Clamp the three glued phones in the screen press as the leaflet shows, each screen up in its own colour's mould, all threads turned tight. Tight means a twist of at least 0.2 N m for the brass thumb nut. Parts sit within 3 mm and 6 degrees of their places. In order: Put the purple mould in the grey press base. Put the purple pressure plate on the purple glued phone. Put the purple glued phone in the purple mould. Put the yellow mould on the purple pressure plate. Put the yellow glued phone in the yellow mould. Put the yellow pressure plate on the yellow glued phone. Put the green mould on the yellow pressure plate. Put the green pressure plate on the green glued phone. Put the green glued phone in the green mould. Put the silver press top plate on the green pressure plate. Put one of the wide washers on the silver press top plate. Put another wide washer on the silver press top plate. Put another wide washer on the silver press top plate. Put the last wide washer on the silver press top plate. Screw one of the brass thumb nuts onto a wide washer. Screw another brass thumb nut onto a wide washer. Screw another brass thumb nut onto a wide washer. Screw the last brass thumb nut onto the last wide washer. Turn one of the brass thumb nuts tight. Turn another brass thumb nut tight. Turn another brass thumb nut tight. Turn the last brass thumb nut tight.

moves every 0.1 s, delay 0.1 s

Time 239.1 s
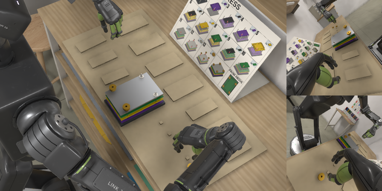C555 R535779388499600501417498556038t515520625i524573625m507573625r490540566l478539559e504738328 L466770515500600500429500570030t515475625i524431626m506430626r490460566l479461560e376720530

R503514495499496499500e502499504
R500506499
hold
hold
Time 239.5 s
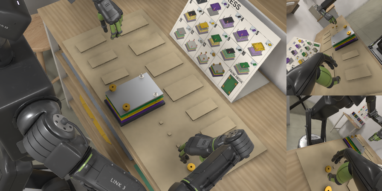C555 R539785385499600500412499548038t515520625i524573625m507573625r490540566l478539559e506736329 L466769515500600500429500570030t515475625i524431626m506430626r490460566l479461560e376720530

hold
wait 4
R499499500
R498499501
hold
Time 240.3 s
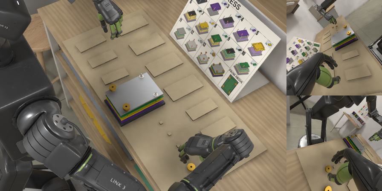C555 R539785385500600500412500548038t515520625i524573625m507573625r490540566l478539559e506736329 L466769515500600500429500570030t515475625i524431626m506430626r490460566l479461560e376720530

hold
R499500499
R499506500
R498513501
R498518501
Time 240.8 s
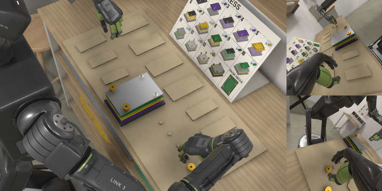C555 R539786385500600500412500548038t515520625i524573625m507573625r490540566l478539559e506737330 L466769515500600500429500570030t515475625i524431626m506430626r490460566l479461560e376720530

R498519501
R499516501
R499511500
hold
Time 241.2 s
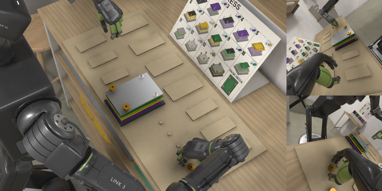C555 R538794386499600500412500548038t515520625i524573625m507573625r490540566l478539559e505739332 L466770515500600500429500570030t515475625i524431626m506430626r490460566l479461560e376720530

R499500499
hold
hold
Rt500506500i500495500m500494500
Rt500512500i500489500m500488500
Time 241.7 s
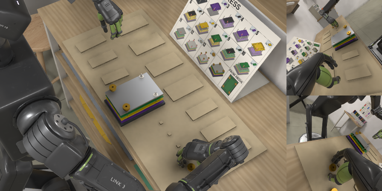C555 R538795386500600500412500548038t515520625i524573625m507573625r490540566l478539559e505740332 L466770515500600500429500570030t515475625i524431626m506430626r490460566l479461560e376720530

Rt500512500i500489500m500488500
Rt500505499i500498500m499498500
Rt502516495i499495498m499495497r500500498l500500498
Rt503530487i498488495m499488493r500500497l501500497
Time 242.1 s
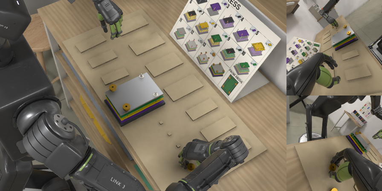C555 R538795386500600500412500548021t515529625i524565625m506565626r490540566l478539559e505740332 L466769515500600500429500570030t515475625i524431626m506430626r490460566l479461560e376720530

R499498500t504534484i498483494m499483492r500500497
R499491500t504533484i497481493m499484492r500500497l501501497
R499481499t503534484i497479492m500482492r500500497
R500468499i497478492r500500497l500501498
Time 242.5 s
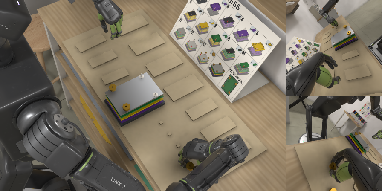C555 R538793386500600500412500548017t516533623i523566625m505563624r490540562l479540555e505740331 L466770515500600500429500570030t515475625i524431626m506430626r490460566l479461560e376720530

R499458500t503533484i497479492r500500497l500500498
R496453505500499500500t503532485i497481493m498483492l500500498e509482496
R493455512500497500500t503530487i497482494m498484493r500501497l500501498e512478500
R487466525500494500500t503529488i498483494m499485494e513483510
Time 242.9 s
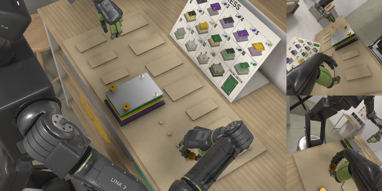C555 R537775388500600500412500547017t515532624i524565625m506563624r490540559l479540553e507734329 L466770515500600500429500570030t515475625i524431626m506430626r490460566l479461560e376720530

R481480538500492500500t503528488m499486494l500501499e513493522
R477491545500491500500t502527489i498484494r499501499l500501499e511502531
R476496546500491500500t502526489m499487494e511500534
R477498545500491500500t502525490i498485495r500501499e510499536
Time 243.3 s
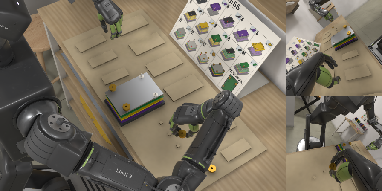C555 R530768402500600500407500538017t515532624i524565625m505563625r490541557l478541551e513730337 L466770515500600500429500570030t515475625i524431626m506430626r490460566l479461560e376720530

R477499545501490500500r500501499e507503540
R477499545501490500500e504504543
R477499545500491500500i497485495
R477499545500491500500
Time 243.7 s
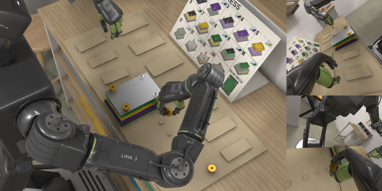C555 R519767425500600500402500522017t515532624i524564625m506563625r490543556l478542551e516730354 L466769515500600500429500570030t515475625i524431626m506430626r490460566l479461560e376720530

R477498544501491500500
R477498544501490500500
R477499545501490500500
R476499545501491500500e490488549
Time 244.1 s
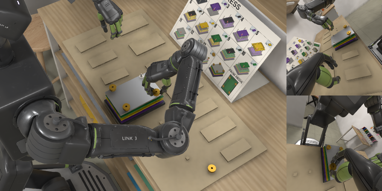C555 R511767443500600500400500509017t515532624i524565625m506563625r490543556l478542551e514730375 L466770515500600500429500570030t515475625i524431626m506430626r490460566l479461560e376720530

R476499544501491500500e491477548
R479499541500491499500e487475548
R481500538501492499500e481482546
R486506526501494500500e482490533
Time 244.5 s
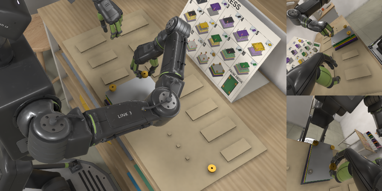C555 R500768466500600499400500493017t515532624i524565625m506563625r490543556l478542551e509723397 L466770515500600500429500570030t515475625i524431626m506430626r490460566l479461560e376720530

R493511512e489495518
R499508502e496498507
hold
hold
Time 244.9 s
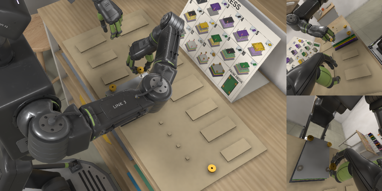C555 R497771471500600500401500489017t515532624i523565625m506563625r490543556l478542551e504720406 L466770515500600500429500570030t515475625i524431626m506430626r490460566l479461560e376720530

hold
R498499499
hold
hold
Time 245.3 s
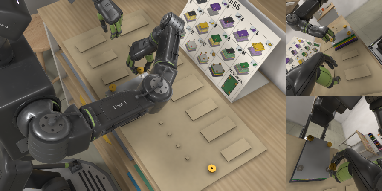C555 R497772471500600500401500489017t515532624i523565625m506563625r490543556l478542551e505720406 L466770515500600500429500570030t515475625i524431626m506430626r490460566l479461560e376720530

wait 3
R500499497
Rt502526489i498484494
hold
hold
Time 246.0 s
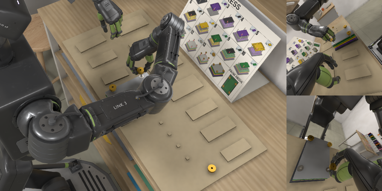C555 R497772471500600500401500489017t515532624i524565625m506563625r490543556l478542551e505720406 L466770515500600500429500570030t515475625i524431626m506430626r490460566l479461560e376720530

R502500498
R504502498500499500500t503528489i497484494m500487494e498496504
R502503498e499494504
R500502499e498497503
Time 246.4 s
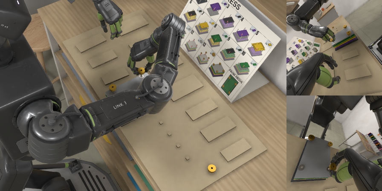C555 R498772471500600500401500489017t514531624i524564625m506563625r490543556l478542551e505719406 L466770515500600500429500570030t515475625i524431626m506430626r490460566l479461560e376720530

R500502499e498497502
R499501499e499496502
R499500499e499496502
R499501498e499498502
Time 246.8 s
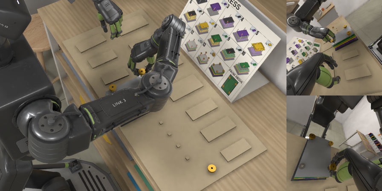C555 R498774471500600500401500489017t514531624i523564625m506563625r490543556l478542551e505718407 L466770515500600500429500570030t515475625i524431626m506430626r490460566l479461560e376720530

R499501498e498500502
R499501499e497501502
Re497501502
hold
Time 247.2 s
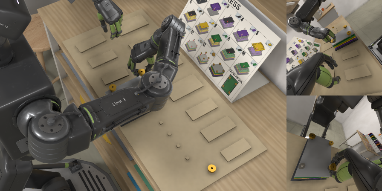C555 R498774471500600500401500489017t514531624i523564625m506563624r490543556l478542551e505717407 L466769515500600500429500570030t515475625i524431626m506430626r490460566l479461560e376720530

R500500498t504529488
hold
hold
hold
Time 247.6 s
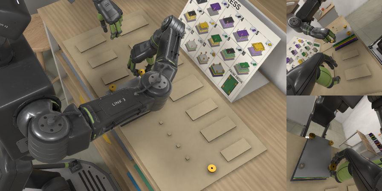C555 R498775471500600500401500489017t514531624i523564625m506563624r490543556l478542551e505718407 L466770515500600500429500570030t515475625i524431626m506430626r490460566l479461560e376720530

hold
R500503498
R500506498500504500500
R500505498500522500500
R500501498500542499500e524509457
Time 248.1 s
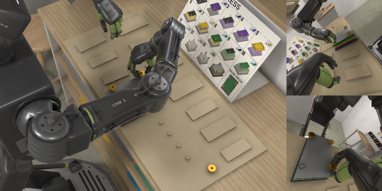C555 R498777471500600500400500495017t514531624i523564625m506563624r490543556l478542551e505719406 L465770515500600500429500570030t515475625i524431626m506430626r490460566l479461560e376720530

R501499497500551500500
R501499496501552500500e522503449
R500499497501549500500e517497457
R500499497500545501500
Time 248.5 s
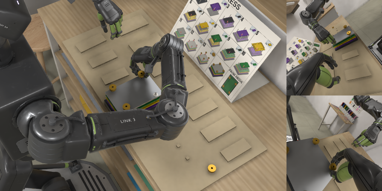C555 R498777471501600500423501564017t513532624i523564625m506563625r490543556l478542551e515722386 L466770515500600500429500570030t515475625i524431626m506430626r490460566l479461560e376720530

R500499496500541501500e507497475
R499499496500539500500e505497480
R499499496500537500500t506528488i498483494m499486494e503498489
R499499496500537500500e500503495
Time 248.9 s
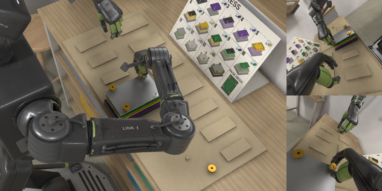C555 R498777471500600500474500597017t513532624i523564625m506563625r490543556l478542551e518720375 L466770515500600500429500570030t515475625i524431626m506430626r490460566l479461560e376720530

R498499496500538500500
R498499497500540500500
R498499497499545500500
R498499497499550500500
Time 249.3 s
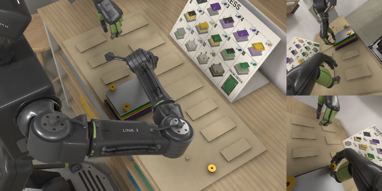C555 R498777470500600500524500597017t514532623i524565625m506563625r490543556l478542551e517724374 L466770515500600500429500570030t515475625i524431626m506430626r490460566l479461560e376720530

R498499498499552499500e482518536
R498499498499550499500
R498499498500533499500
hold
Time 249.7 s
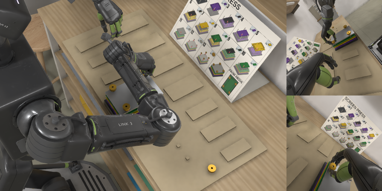C555 R497777470500600501587500549017t515532624i524565625m506563625r490543556l478542551e510732387 L466770515500600500429500570030t515475625i524431626m506430626r490460566l479461560e376720530

R499499498499502500500
Rt504527489i497482493
Rt503522492i497485495m500489496
Rt501509498i499494499m500496499
Rt500499500i500501500m500501500
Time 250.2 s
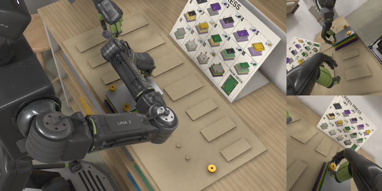C555 R497777470500600500590500544017t515531624i524565625m506563625r490543556l478542551e508733390 L466770515500600500429500570030t515475625i524431626m506430626r490460566l479461560e376720530

Rt500498500i500503500m500503500
R499499498t500496500i500505500m500504500
Rt500490500i500509500m500509500r500498503l500500502
Ri500508500r500498506l501498505
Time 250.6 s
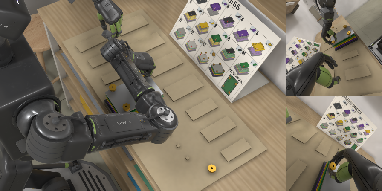C555 R497777470500600500590500544026t515528624i524570625m506567625r490542556l478542551e508733390 L466770515500600500429500570030t515475625i524431626m506430626r490460566l479461560e376720530

Rt500494500i500502500m500505500r500498506l500499503
Rm500501500r500500502l500498505
Rr500500502
R500498498r500500502l501499503
